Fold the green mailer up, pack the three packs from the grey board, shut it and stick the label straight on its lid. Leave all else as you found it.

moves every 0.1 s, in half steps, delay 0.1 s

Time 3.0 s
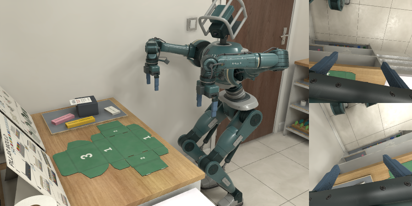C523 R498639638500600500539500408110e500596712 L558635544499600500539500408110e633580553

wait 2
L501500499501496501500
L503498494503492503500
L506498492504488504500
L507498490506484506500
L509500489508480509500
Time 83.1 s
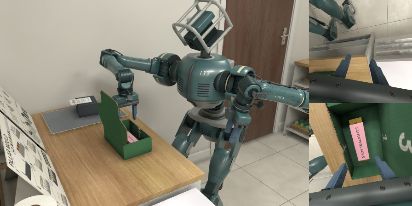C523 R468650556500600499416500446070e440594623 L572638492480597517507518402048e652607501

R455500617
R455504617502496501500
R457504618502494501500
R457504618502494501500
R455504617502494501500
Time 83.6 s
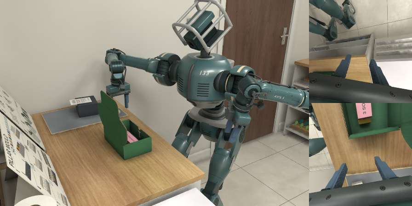C523 R455650588500600499418500442070e442601658 L571638492480597517507518402048e652607501

R455504617503494499500
R455504617501494498500
R456504615500494500500
R457504614502496501500e569552568
R464502592
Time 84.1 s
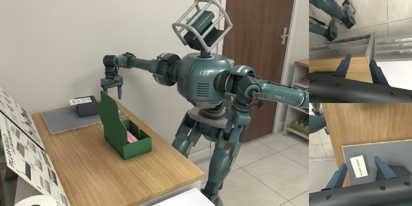C523 R443650619500600499421500438070e458614688 L571638492480597517507518402048e652607501

R476502564502498501500
R486502533
R494502510
hold
R500500500
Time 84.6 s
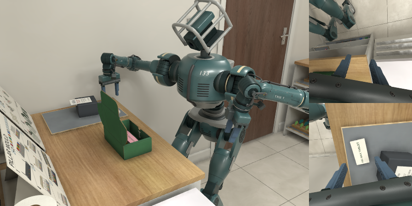C523 R439651631500600500422500437070e467621696 L571638492480597517507518402048e652607501

R500504500
R500524500e508486507
R500548500500498500500e516484513
R502568501e516496511
R502576501
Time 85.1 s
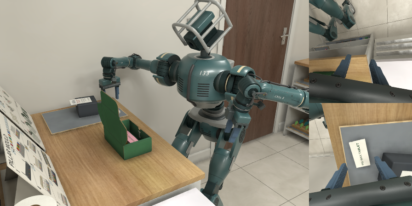C523 R439658631500600500423500437070e469619697 L571638492480597517507518402048e652607501

R502570501
R502558501500500500500
R502532501
R500510500
hold
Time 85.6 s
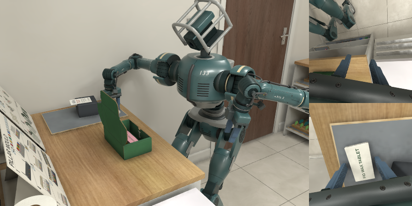C523 R439673631500600500423500437070e471619699 L571638492480597517507518402048e652607501

R500500500500500500497
hold
R500500500500500500497
hold
R498500499500500500497
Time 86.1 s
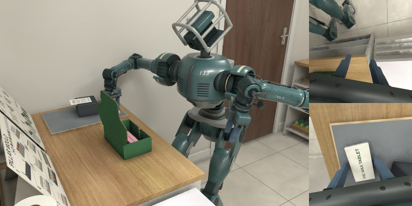C523 R439673631500600500423500437064e471619699 L571638492480597517507518402048e652607501

hold
R500500500500500500497
hold
R500500500500500500497
hold
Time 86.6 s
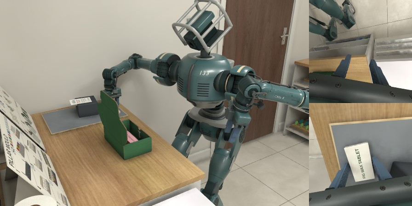C523 R439673631500600500423500437055e471619699 L571638492480597517507518402048e652607501

R500500500500500500497
hold
R500500500500500500497
hold
R500500500500500500497
hold
R500500500500500500497
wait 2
R502472497
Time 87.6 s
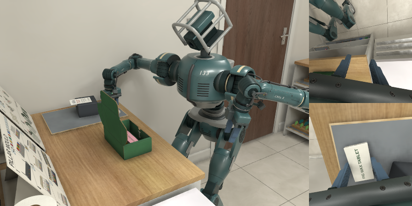C523 R439673631500600500423500437051e471618699 L571638492480597517507518402048e652607501

R505446487
R514430458500502500500
R526432425500504500500
R535450400500504500500
R542472388500506500500
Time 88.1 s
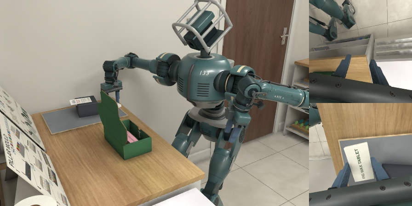C523 R443658619500600500422500438051e464616693 L571638492480597517507518402048e652607501

R544484385500506500500
R543488382498506499500
R541488381498506499500e442456378
R544488380500506500500
R543488382500506500500
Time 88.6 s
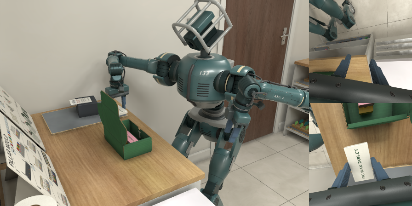C523 R455653587500600501418500442051e443606664 L571638492480597516507518402048e652607501

R544488380498506499500
R542488379
R540490383498504499500e506476375
R538502391498506499500e515484382
R532518406497506501500e518498402
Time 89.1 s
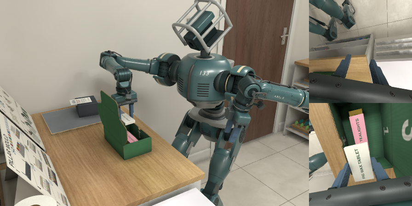C523 R468650555500600501416501446051e439597627 L571638492480597516507518402048e652607501

R519546442e511514440
R505566478e502524476
R497562496
R497546501500500500513
R500522500
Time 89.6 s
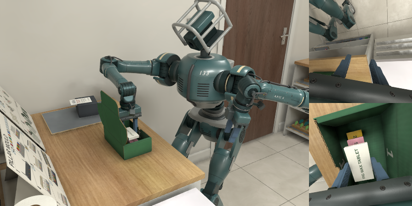C523 R472663544500600500414500448051e441601613 L571638492480597517507518402048e652607501

R500508500
hold
hold
hold
R500480500 L479500497500510509500
R500460500500500500497 L455498495501520519500
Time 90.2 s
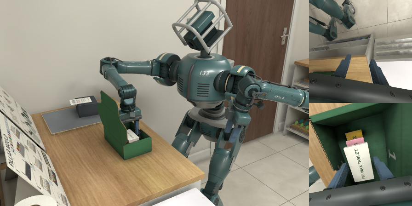C523 R472666544500600500414500448064e441602613 L571638492480597517507518402048e652607501

R505440498500498500500 L430496493501532528500
R514430496500492500500 L411496492501540535500
R520442493500474500500 L398496489502546542500
R523468492500458500500 L396496490501546544500
R521486491500460500500 L397496488502546542500
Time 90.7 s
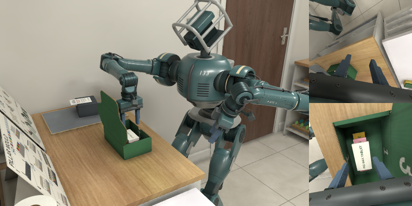C523 R474651543500600500420500440061e443596612 L551637490461588527471516406048e643606495

R517494494500470500500 L400496490503544540500
R509498496500484500500 L420498492502534533500e445508476
L446498495500524525500e462506486
L471498498499514513500e481500494
Le492498498
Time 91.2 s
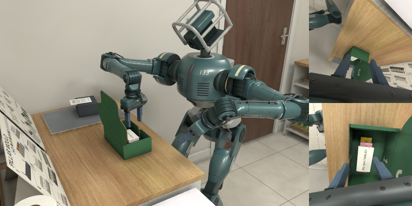C523 R478649542500600500436500423061e444595609 L528636487447573544437501422048e627608488

hold
hold
B500500499
B500501490
B500502474
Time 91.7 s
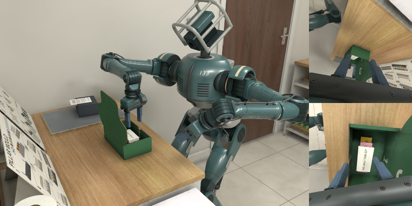C523 R478649542500600500435500424061e444596609 L527636487447572545435500424048e626608487

B501504457
B501505444
B502505437
L500500500 B502505437
B501505441
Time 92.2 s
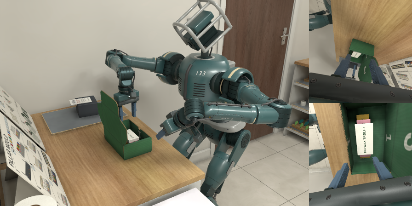C523 R468649558500600500422500438061e447596628 L506636495457572554422500437048e607608478

B500505451
B500503465
B501501483
hold
hold
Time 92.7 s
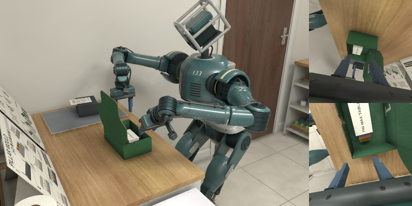C523 R463649571500600500414500449061e453596646 L492636503465572560414500449048e586608471

R500500498
hold
hold
hold
R491512494 L478498488
R484524489 L454496471
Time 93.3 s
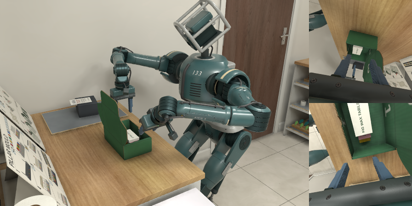C523 R463649570500600500414500448061e453596645 L492636502464572560414500448048e587608471

R480536488 L432496459
R482538489 L418496450
R489538492 L409496451e400488524
R494532497 L410498459
R498518500 L425502498
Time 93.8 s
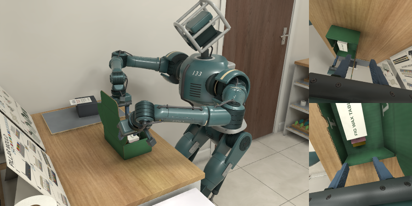C523 R459658567500600500414500448061e452600642 L472635490465572560414501449048e566607474

L444514539
L480518551
L516516546
L535508533
L536504527e544494484
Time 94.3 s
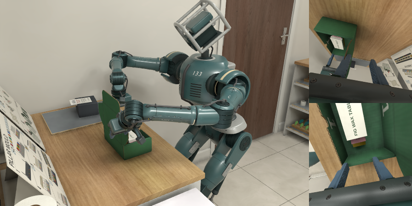C523 R459658567500600500414500448061e452601642 L466638500464572559414500448047e558608477

L529500530500500500500
L520500534
R498516500500500500500 L507502542
L493500548
L480500545
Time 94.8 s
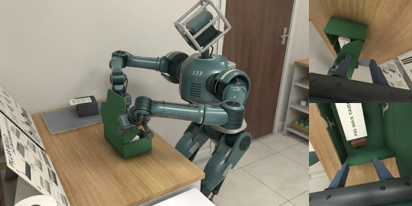C523 R459658567500600500415500448061e452601642 L471638509464572559415499448047e566607474

L470502541
L463502536
L462502528500500500488
L477502516
L492500509500498500470
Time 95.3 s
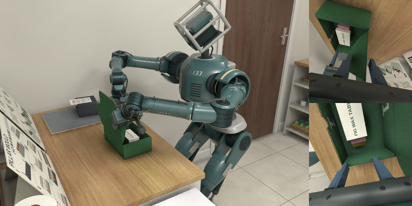C523 R459658567500600500414500448061e452601642 L464638518464572559414500449039e558607477

L497500504
L498500502502500500490
L500502500502500500491
L500502498500500500493
L498502498498500500491
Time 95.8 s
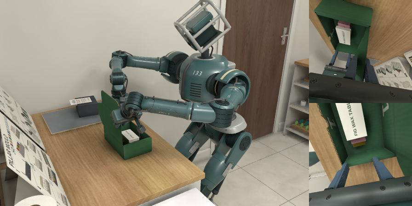C523 R459658567500600500414500448061e452601642 L464638519464572560415500448013e558607477

Le502490500
L498502498500500500495
hold
hold
hold
R498500502
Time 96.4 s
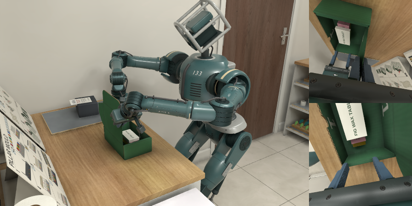C523 R459658567500600500414500448061e452601642 L464638519464572559414499449006e558606477

R493482505498500500487
R481460517485500491500
R468444531469500482500 L502502500
R452444538456500474500
R442446538449500468500
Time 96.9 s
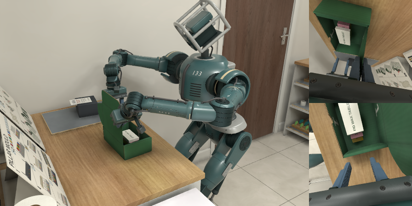C523 R454649572510598484415500448048e452601653 L464638519463572559415499448006e558606477

R432450528447500468500
R424456515452500473500
R415468488465500479500e499514496
R409478465478500488500
R411484451485500491500
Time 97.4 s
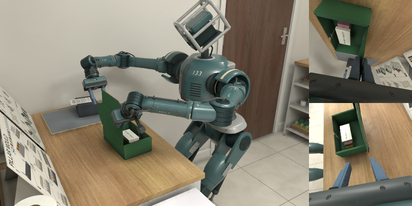C523 R433637574532578447414500448048e454609669 L464638519463572559415499448006e558606477

R423490443487500492500
R465498435
R511508431498500500500
R538508458
R548506491
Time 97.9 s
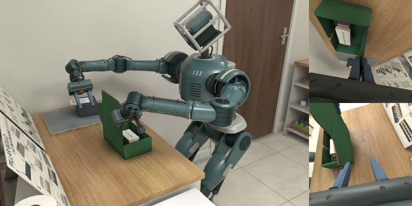C523 R423636559536572441415500448048e451610648 L464638519464572559414499448006e558606477

R548504513
R545502518
R543500512
R540500501
R539500487
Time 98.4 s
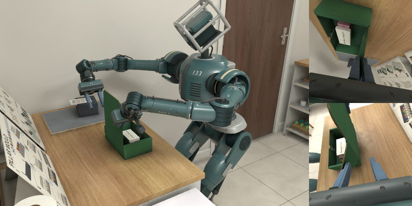C523 R435636561535572441414500448047e452611658 L464638519465572560414500450006e558606477

R537500474
R531500463
R525500454498500500500
R515500452e496492465
R506500454500500500488
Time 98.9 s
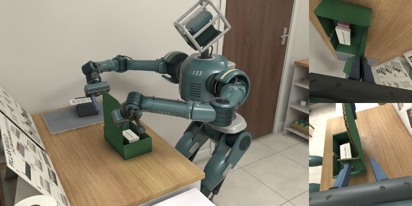C523 R444636553536572441415500448048e451611656 L464638519464572559414499448006e558606477

R503500472
R506500489498502500467
hold
R502502500500500500471
hold
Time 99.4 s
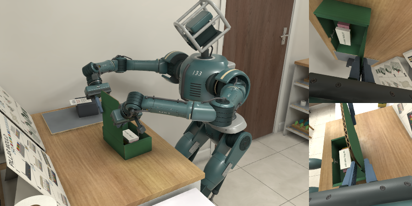C523 R445636548536572440414500448015e451610651 L464638519463572559415499448006e558606477

hold
hold
hold
R496498499500504500518
R493494505
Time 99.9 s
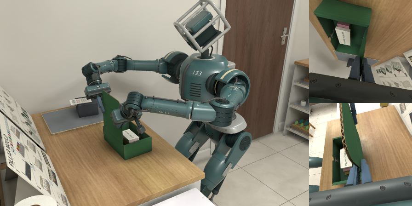C523 R446636549537572442416500446007e451610650 L464638519464572559414499449006e558606477

R485474518508506510500
R476452530517506519526
R462436532524504527500
R449434523529504532500
R440442493532504534500
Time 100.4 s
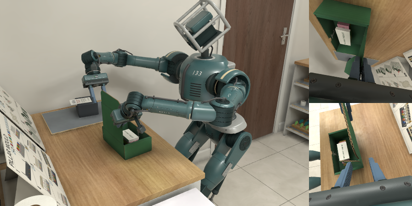C523 R439625555523584451414494449046e452601650 L464638519463572559415499448006e558606477

R442454461532504534500
R473472436529504532500
R510488423525502531500
R531498418521502528500
R541500418518502526500
